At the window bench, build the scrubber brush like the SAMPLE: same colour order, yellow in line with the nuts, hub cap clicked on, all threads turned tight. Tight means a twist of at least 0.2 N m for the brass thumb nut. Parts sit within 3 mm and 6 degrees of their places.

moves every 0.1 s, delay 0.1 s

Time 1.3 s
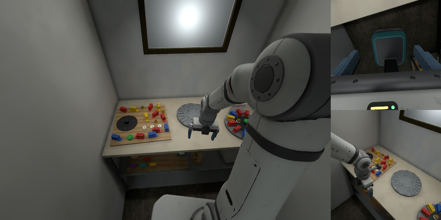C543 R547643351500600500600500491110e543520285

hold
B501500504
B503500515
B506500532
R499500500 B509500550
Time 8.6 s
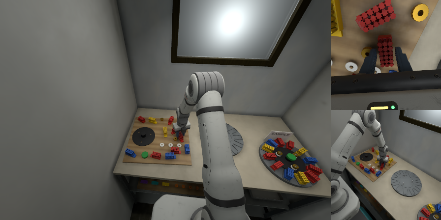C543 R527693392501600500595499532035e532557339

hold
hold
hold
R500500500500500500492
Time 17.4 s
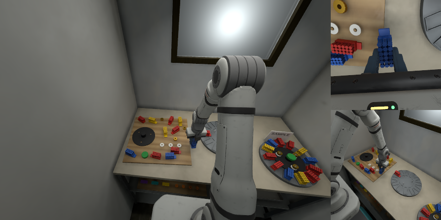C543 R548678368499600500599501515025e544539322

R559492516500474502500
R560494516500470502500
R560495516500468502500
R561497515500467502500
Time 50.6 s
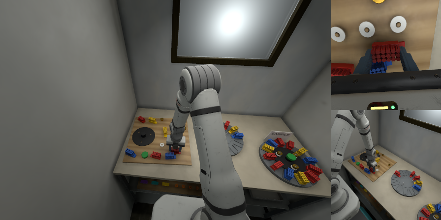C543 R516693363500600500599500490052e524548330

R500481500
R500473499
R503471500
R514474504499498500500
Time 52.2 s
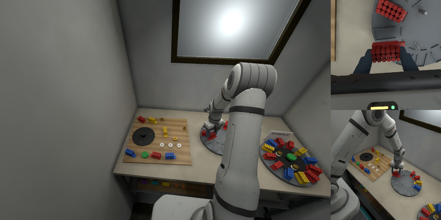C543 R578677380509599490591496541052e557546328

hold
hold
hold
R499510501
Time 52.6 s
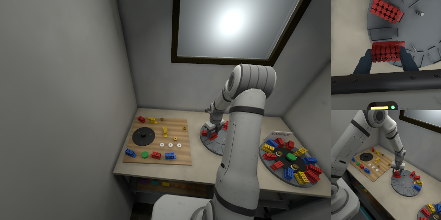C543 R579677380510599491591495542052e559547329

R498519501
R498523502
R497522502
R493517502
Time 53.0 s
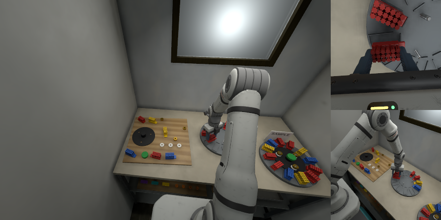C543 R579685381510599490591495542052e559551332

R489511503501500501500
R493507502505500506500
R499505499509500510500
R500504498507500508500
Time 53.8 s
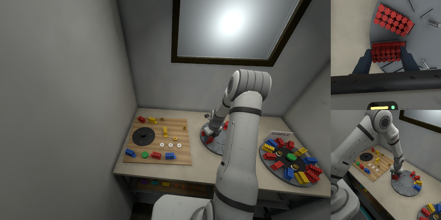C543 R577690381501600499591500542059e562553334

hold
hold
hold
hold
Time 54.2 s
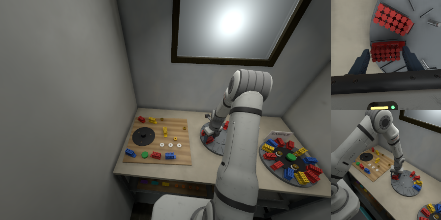C543 R577690381500600500591500542065e563553333

R500492499
R499484500
R495480501
R489482503500501500472
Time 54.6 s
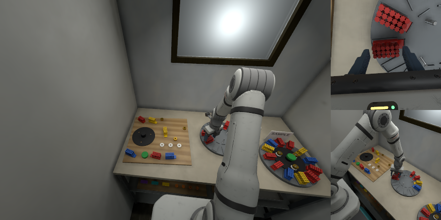C543 R576686381500600500591500542065e562551332

R476485507500502500500
R462488511500503500500
R450490514500504500500
R443493516500506500500
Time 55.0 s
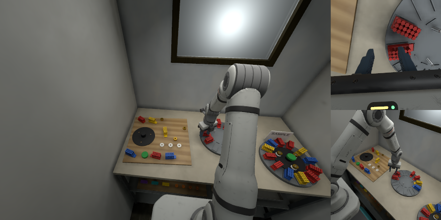C543 R564680385500600500592500539043e555547330

R439496517500507500500
R438497517500508500500
R438498517500508500500
R439500517501508501500
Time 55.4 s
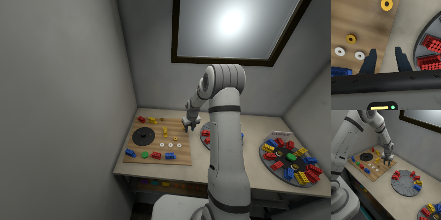C543 R538678392501600500596499529037e541548332

R439502517501507501500
R440504517500506501500
R446506515500505500500
R454508512500504500500
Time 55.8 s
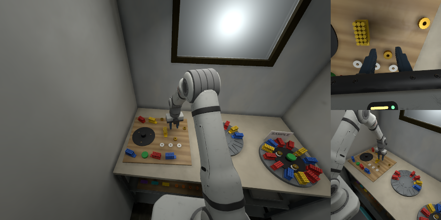C543 R512679399500600500598500519037e527553335

R468509509500503501500
R480509506
R491506503
hold
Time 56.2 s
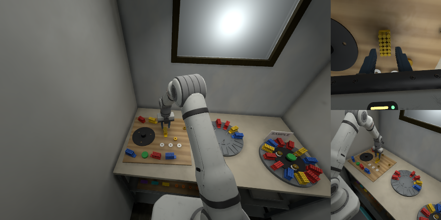C543 R500683402500600499599500515037e518560338

hold
hold
hold
hold
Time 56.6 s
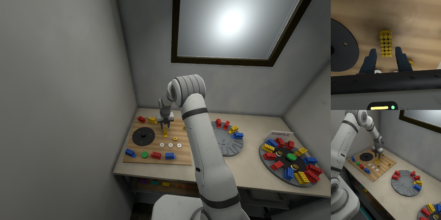C543 R500683402500600500599500515037e518560338

R501508500500502500500
R501516500500504500500
R501520500
R500518500
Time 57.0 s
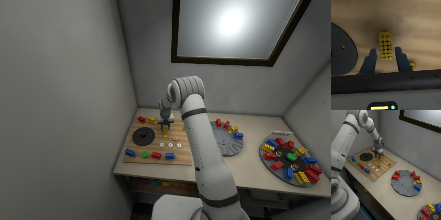C543 R500688403500600500599500512037e518562339

R500513500
R500509500501500500482
R500505500
hold
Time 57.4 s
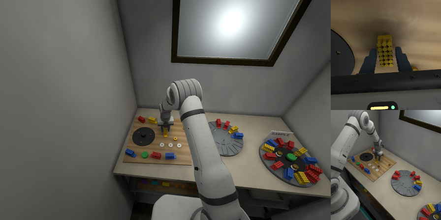C543 R500693403500600500599500512037e517566342

hold
hold
hold
R500500500500500500492
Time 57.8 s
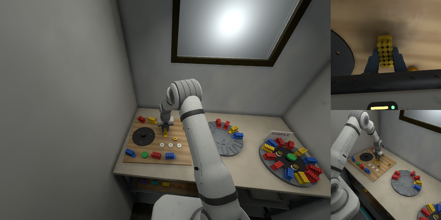C543 R500693403500600500599500512025e517566342

hold
hold
R500492500
R502484500
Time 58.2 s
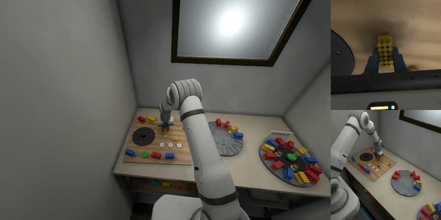C543 R500693403500600500599500512025e517566342

R509478500500499500500
R520477501499496500500
R534477503499492501500
R547479503499488502500
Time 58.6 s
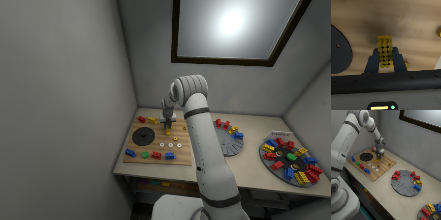C543 R506684403500600500599500516025e520561339

R555483503498485502500
R559486504498482502500
R560490504497479501500
R560492504497478501500
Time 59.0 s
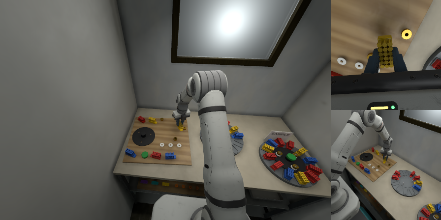C543 R530677405496600497592505539025e534556338

R560494504497478502500
R561496504497478502500
R561498504497479501500
R559499504498481500500
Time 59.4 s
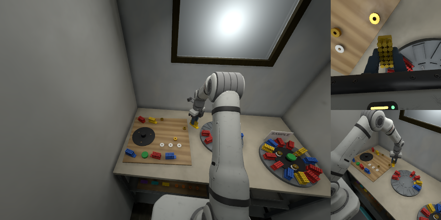C543 R555675407495599491575509566025e548558340

R553502503498484500500
R545505502499488500500
R532507502499493500500
R519508502499497500500
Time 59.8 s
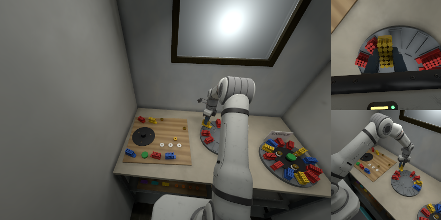C543 R577676408497599488559512580025e560563341

R508506501
R503502500
hold
hold
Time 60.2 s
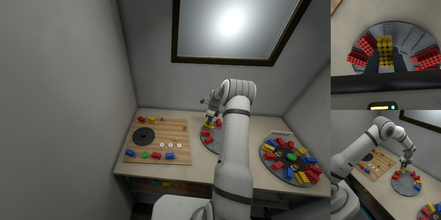C543 R580678408497599487558513581025e563566343

R500509500
R500518500
R499523501
R499521503501500500500
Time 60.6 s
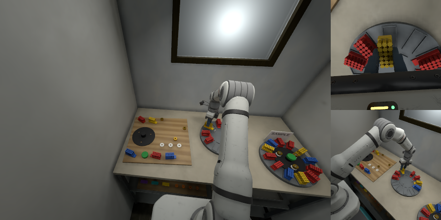C543 R580683408497599486558513580025e563568344

R498517508
R498511510502499499500
R499508506507499498500
R499504500513500497500
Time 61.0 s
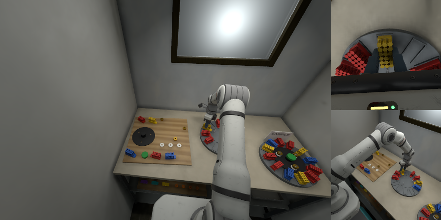C543 R580690411498599488557511581025e563574347

R499502500511500498500
R500501500504500500512
R500500500
hold
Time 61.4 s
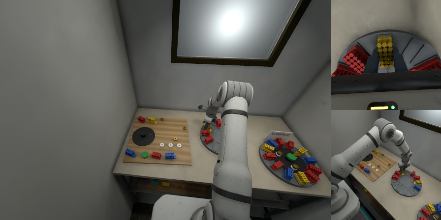C543 R580691411500600500558500582031e562569344

R500499498
hold
hold
hold
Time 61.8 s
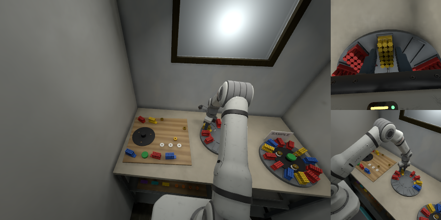C543 R580691410500600500558500582037e563569344

hold
hold
R500491500
R499483500
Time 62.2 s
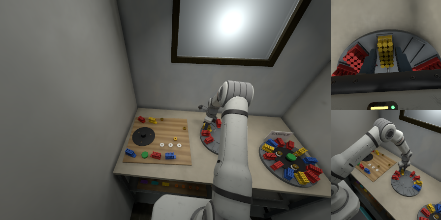C543 R580690410500600500558500582037e563569344

R496480497500502499500
R491483492500506499500
R481486484499513499500
R472489476499520499500
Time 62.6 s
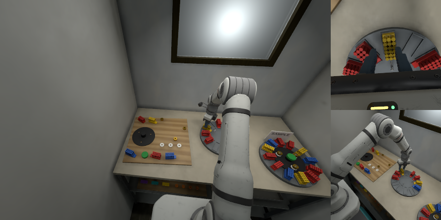C543 R577683408501600500563500578037e561563341

R466491472498527499500
R465493471498532499500
R466495472497534499500
R468496473497535499500
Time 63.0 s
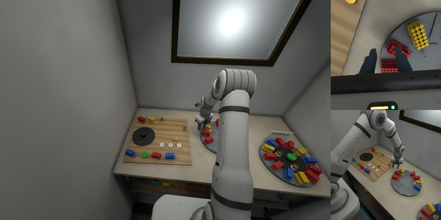C543 R563679396502600497589500546037e553554336

R470497475497535499500
R471498476497534500500
R471499477497534501500
R472499477497535501500
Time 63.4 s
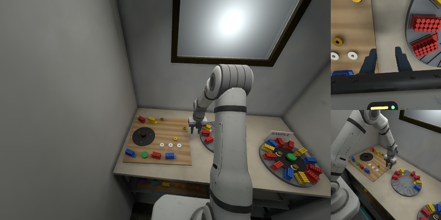C543 R550678386500600492600500497037e546548332

R472499477497535501500
R472499477497534501500
R471499478497534502500
R470500478497534502500
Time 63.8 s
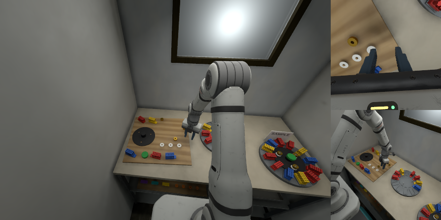C543 R538678376494599490586500448037e542545328

R470501477498535502500
R469501476498535503500
R467502475499534503500
R465503474499533503500
